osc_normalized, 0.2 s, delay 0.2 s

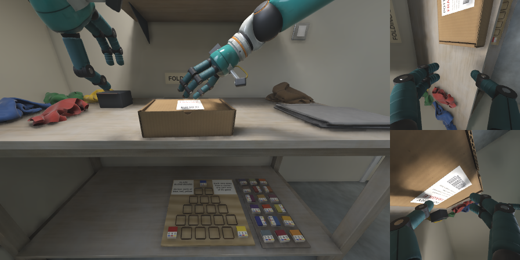R 581 -6 911, 11 74 -67, -87 39 29, 68, tips 0 -50 145, 12 35 147, -12 36 147. L 507 169 968, 65 0 -76, -76 0 -65, 60, tips 0 39 145, 12 -38 147, -12 -37 147. Base. Camera 191 -4 962, 92 -3 -39, -4 -100 0

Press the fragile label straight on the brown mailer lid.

[0.028, -0.076, 0.137, -0.039, 0.010, -0.102, 0.04, 0.000, 0.011, 0.001, 0.000, 0.000, 0.000, 0.000, 0.000, 0.000, 0.000, 0.000, 0.000, 0.000, 0.000, 0.000, 0.05, 0.000, 0.000, 0.000, 0.000, 0.000, 0.000, 0.000, 0.000, 0.000, 0.000, 0.000, 0.000]
